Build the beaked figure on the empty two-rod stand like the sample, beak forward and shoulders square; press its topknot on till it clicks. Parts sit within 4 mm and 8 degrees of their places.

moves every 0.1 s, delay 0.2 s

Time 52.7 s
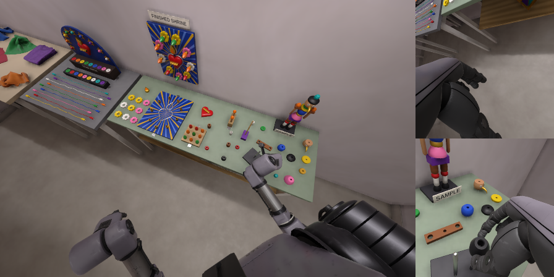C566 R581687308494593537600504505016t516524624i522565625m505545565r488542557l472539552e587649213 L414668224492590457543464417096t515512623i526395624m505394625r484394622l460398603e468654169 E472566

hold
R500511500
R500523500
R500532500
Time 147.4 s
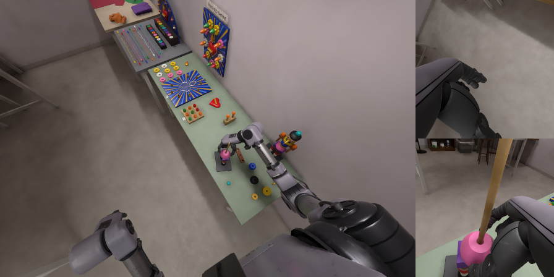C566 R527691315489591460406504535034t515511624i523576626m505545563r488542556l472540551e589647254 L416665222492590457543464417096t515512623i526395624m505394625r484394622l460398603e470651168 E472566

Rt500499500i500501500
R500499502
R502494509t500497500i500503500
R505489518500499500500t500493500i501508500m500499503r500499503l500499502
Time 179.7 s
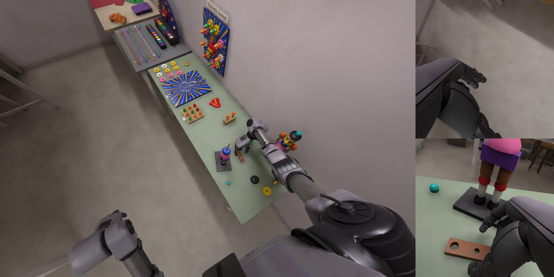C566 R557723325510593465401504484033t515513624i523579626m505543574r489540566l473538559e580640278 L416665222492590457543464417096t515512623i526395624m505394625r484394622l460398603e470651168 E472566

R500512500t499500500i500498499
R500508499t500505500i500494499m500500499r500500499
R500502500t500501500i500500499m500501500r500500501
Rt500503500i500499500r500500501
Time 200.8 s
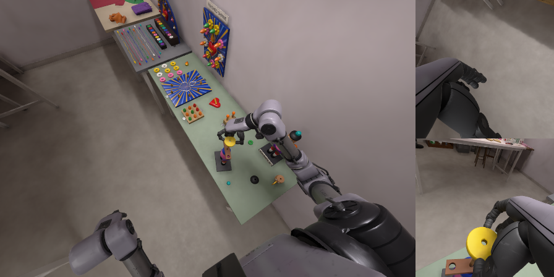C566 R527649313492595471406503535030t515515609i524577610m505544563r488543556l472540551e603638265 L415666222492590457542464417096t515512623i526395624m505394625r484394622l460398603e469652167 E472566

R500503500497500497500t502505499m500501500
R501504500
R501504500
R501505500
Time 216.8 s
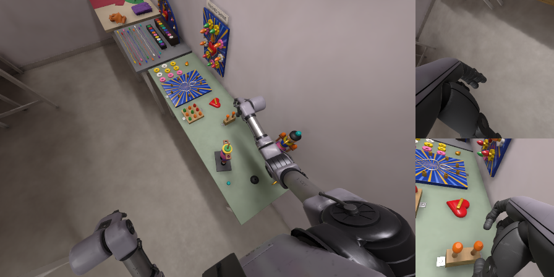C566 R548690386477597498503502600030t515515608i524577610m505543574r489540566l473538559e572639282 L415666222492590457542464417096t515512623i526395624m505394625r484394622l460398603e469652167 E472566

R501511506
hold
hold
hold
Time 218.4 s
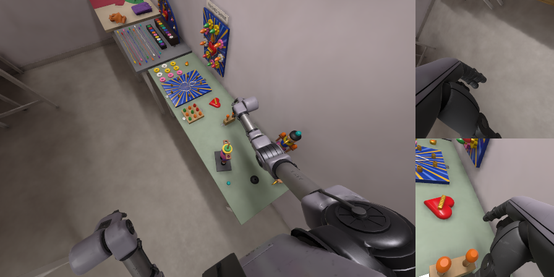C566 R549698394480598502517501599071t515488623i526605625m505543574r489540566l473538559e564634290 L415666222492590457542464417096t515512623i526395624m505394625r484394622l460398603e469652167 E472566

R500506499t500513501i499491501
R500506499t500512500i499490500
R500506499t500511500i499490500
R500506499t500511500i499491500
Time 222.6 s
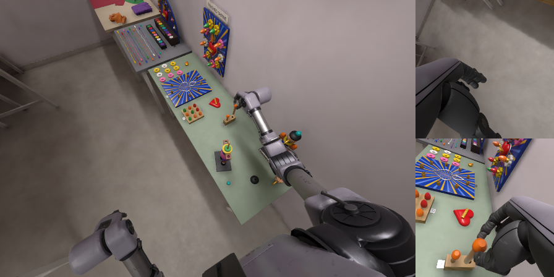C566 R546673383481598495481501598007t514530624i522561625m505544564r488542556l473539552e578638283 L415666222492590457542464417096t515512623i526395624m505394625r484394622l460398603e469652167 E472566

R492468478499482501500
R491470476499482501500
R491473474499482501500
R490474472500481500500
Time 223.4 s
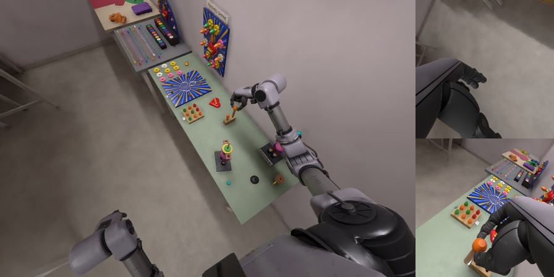C566 R538648360487598486432502573008t514530624i522561625m505545562r488542556l472540551e593633283 L415665222492590457542464417096t515512623i526395624m505394625r484394622l460398603e469652167 E472566

R487495463499482501500t505516495r500501500l500501500
R487499463499482500500
R486501463499482500500
R486502464499482501500
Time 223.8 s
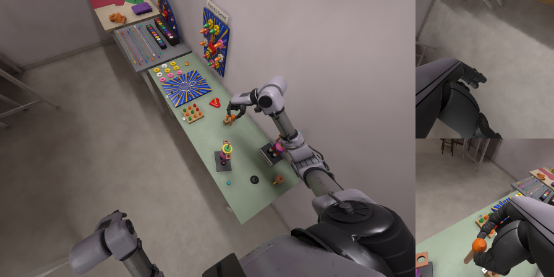C566 R533644343491598482415502552008t515530624i522561625m505545562r488543556l472540551e598633280 L415666222492590457542464417096t515512623i526395624m505394625r484394622l460398603e469652167 E472566

R487504465499483501500
R489507471499485501500
R492509481499489500500
R496506490500494500500
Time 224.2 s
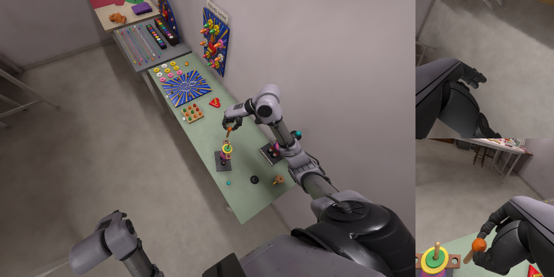C566 R527646328496598480404501528008t515530624i522562625m505545562r488543556l472541551e595637276 L415666222492590457542464417096t515512623i526395624m505394625r484394622l460398603e469652168 E472566

R499502497500498500500
hold
hold
hold
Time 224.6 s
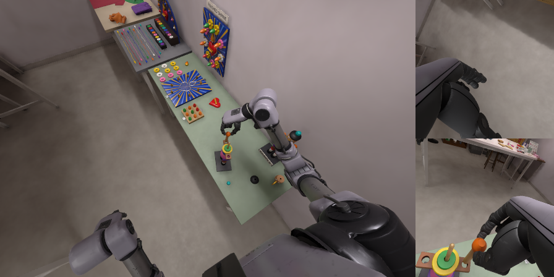C566 R526648324497598480402502521008t515530624i522562625m505545562r488543556l472541551e592640273 L415666222492590457542464417096t515512623i526395624m505394625r484394622l460398603e469652168 E472566

R500501501
R501502501
R501502500
R501503500500500499500
R501504501
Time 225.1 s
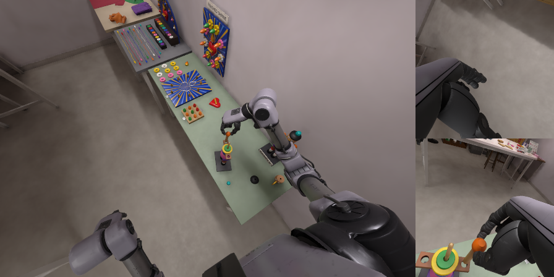C566 R526648324497598480402502521008t515530624i522562625m505545562r488543556l472541551e592639273 L415665222492590457542464417096t515512623i526395624m505394625r484394622l460398603e469652167 E472566

R500504501
R500504500
R500505499
R500505500
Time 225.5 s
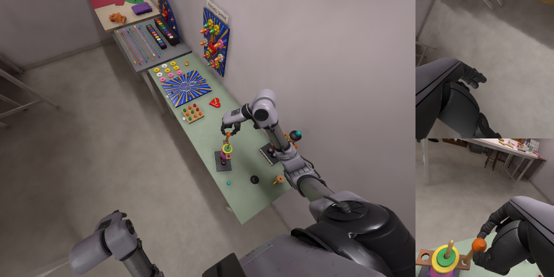C566 R526650324498598480402502521008t515530624i522562625m505545562r488543556l472541551e592640272 L415666222492590457542464417096t515512623i526395624m505394625r484394622l460398603e469652167 E472566

R500504500
hold
hold
hold
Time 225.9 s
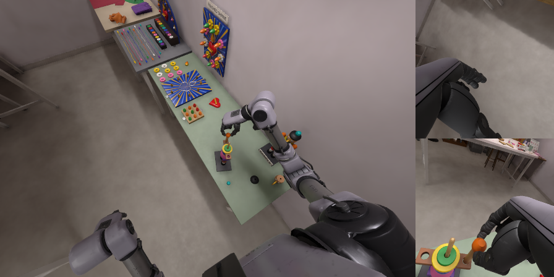C566 R526652324498598480402502521008t515530624i522562625m505545562r488543556l472541551e592641271 L415666222492590457542464417096t515512623i526395624m505394625r484394622l460398603e469652167 E472566

R500510500
R500521500
R500530499
R500534500
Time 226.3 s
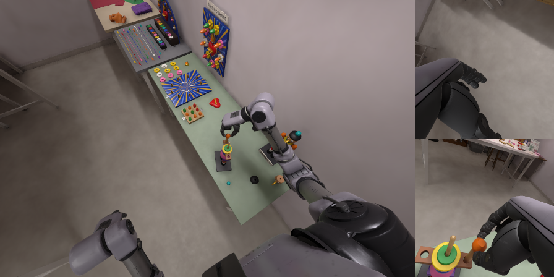C566 R526655324498598480402502521008t515530624i522562625m505545562r488543556l472541551e591641270 L415666222492590457542464417096t515512623i526395624m505394625r484394622l460398603e469652167 E472566

R500532500t502517495
R500524500
R500514500
hold
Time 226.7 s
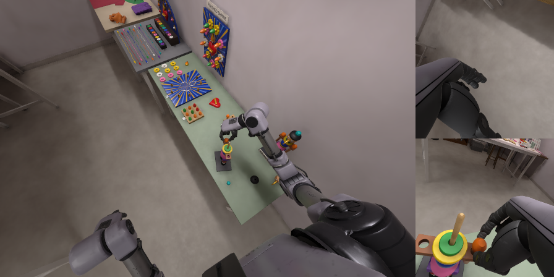C566 R526668324498598479402502520008t514530624i522561625m505545562r488543556l472541551e588645264 L415665222492590457542464417096t515512623i526395624m505394625r484394622l460398603e469652168 E472566

hold
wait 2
R500500500t503513496i499488496
R500501500t501504499i500496499
Rt500499500i500501500
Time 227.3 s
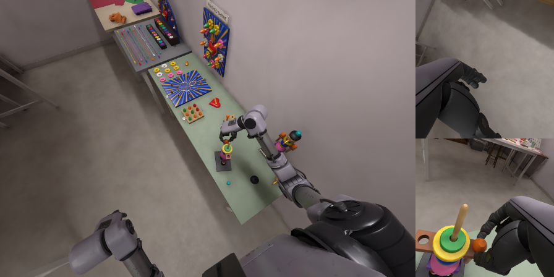C566 R526671324498598480402502521008t514530624i522561625m505545562r488543556l472541551e587646263 L415666222492590457542464417096t515512623i526395624m505394625r484394622l460398603e469652167 E472566

hold
Rt500499500
R500499502i500501500
R500493508t500497500i500503500
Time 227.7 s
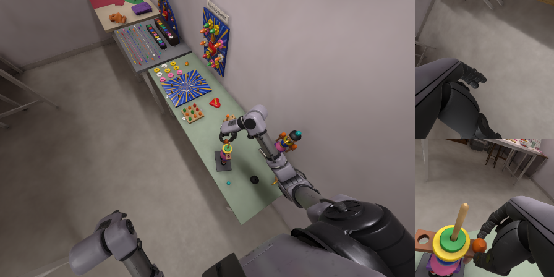C566 R526671324498598480402502521010t514529624i522563625m505545562r488543556l472541551e587646262 L415666222492590457542464417096t515512623i526395624m505394625r484394622l460398603e469652167 E472566

R501487515501500500500t501493500i501507500m500499503r500499503l500499502
R503490525506502500500i501507500m500499507r500497506l501498505
R505498534511503500500t501496500m500499509r500497507l501498506
R507508540514504500500r500498506l500498505
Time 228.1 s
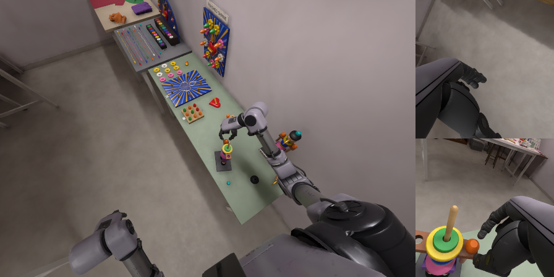C566 R527668327498598480402502521015t514525624i522567625m505544563r488543556l472540551e587645266 L415665222492590457542464417096t515512623i526395624m505394625r484394622l460398603e469652167 E472566

R508514544517505500500m500500505r500500504l500499504
R509519543518505499500r500500503
R509522543519505498500
R508523542519505498500
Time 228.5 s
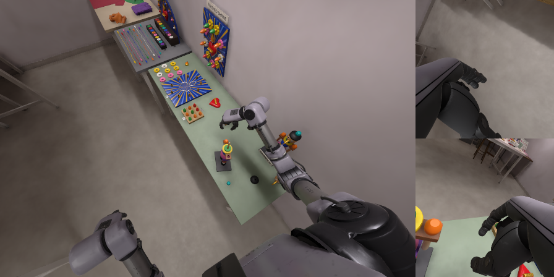C566 R529670345497600500404498526021t515521624i523571625m505543572r489540564l473538558e586643270 L415666222492590457542464417096t515512623i526395624m505394625r484394622l460398603e469652167 E472566

R508525542518505498500
R509527542518505497500
R508528541519505497500
R507529538519505497500
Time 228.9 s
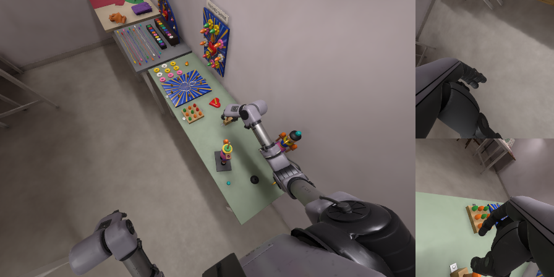C566 R533680365501597526406492532021t515521624i523571625m505543574r489540566l473538559e581644271 L415666222492590457542464417096t515512623i526395624m505394625r484394622l460398603e469652167 E472566

R506529534517505497500
R504526525514504497500
R503520516510503497500
R502512507506501498500
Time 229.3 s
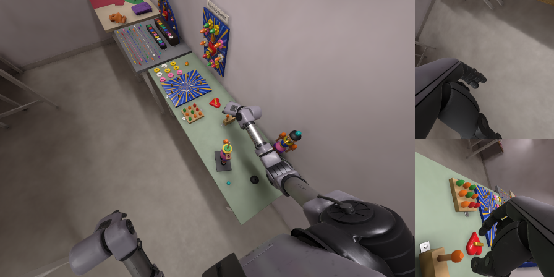C566 R537692383507587549408487536021t515521624i523571625m505543574r489540566l473538559e574643274 L415666222492590457542464417096t515512623i526395624m505394625r484394622l460398603e469652167 E472566

hold
hold
hold
hold
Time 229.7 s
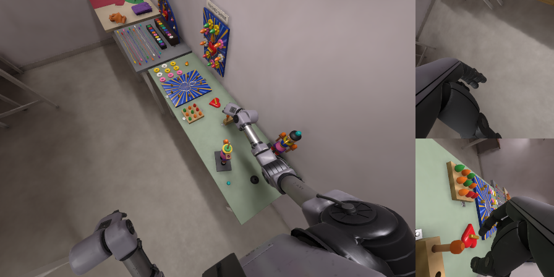C566 R538697387511581557408486537021t515521624i523571625m505543574r489540566l473538559e571643275 L415666222492590457542464417096t515512623i526395624m505394625r484394622l460398603e469652167 E472566

hold
R499506501
R499513501
R499517500
R500517500
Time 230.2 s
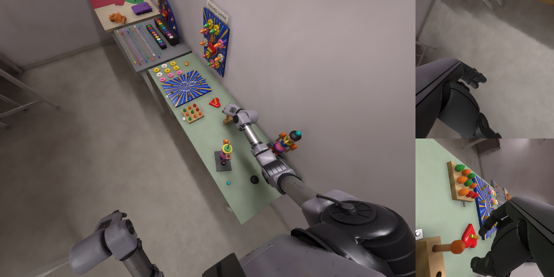C566 R538699387511581557408486537021t515521624i523571625m505543574r489540566l473538559e570643276 L415666222492590457542464417096t515512623i526395624m505394625r484394622l460398603e469652167 E472566

R500516500
R500514500
R500509500
hold
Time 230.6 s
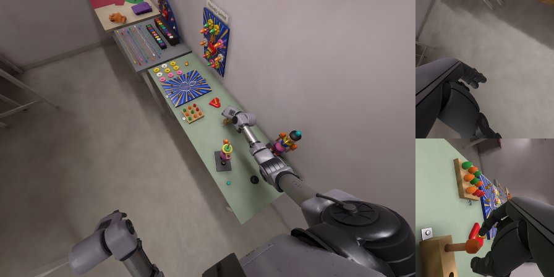C566 R538706388511581557408486537021t515521624i523571625m505543574r489540566l473538559e568642278 L415665222492590457542464417096t515512623i526395624m505394625r484394622l460398603e469652167 E472566

hold
hold
Rt501503500i500497500
Rt500505500i499495500
hold
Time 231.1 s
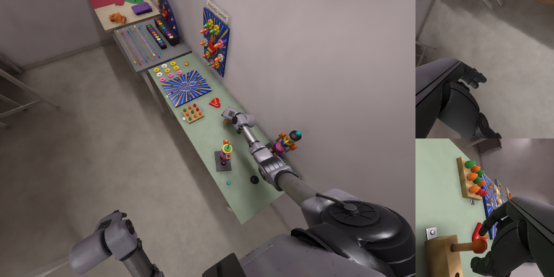C566 R537708387511581557408486537021t515521624i523571625m505543574r489540566l473538559e567642278 L415666222492590457542464417096t515512623i526395624m505394625r484394622l460398603e469652167 E472566

Rt500504500i500495500
Rt500504500i499495500
Ri499495500
Rt500504500i500495500
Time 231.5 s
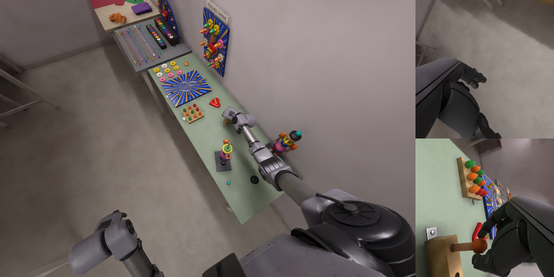C566 R538708387511581557408486537013t515527624i522565626m505543574r489540566l473538559e567642278 L415666222492590457542464417096t515512623i526395624m505394625r484394622l460398603e469652167 E472566

Rt500502499i500497499
Rt501508498i499492497m500500498r500500498l500500499
Rt502515496i499486495m500500497r500500497l500500497
R500496500t502517495i499485494m500500497
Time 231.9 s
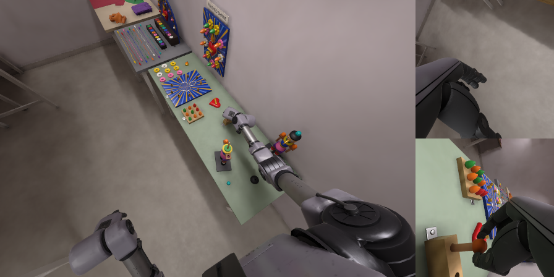C566 R538708387511581557408486537010t515528624i522562626m505543574r489540566l473538559e567642278 L415666222492590457542464417096t515512623i526395624m505394625r484394622l460398603e469652167 E472566

R500488500t502517495i499484494m500500497r500500497
R500481500m500500497r500500497l500500498
R500475500500501500500m500500497l500500498
R500474500m500500497r500500497l500500498
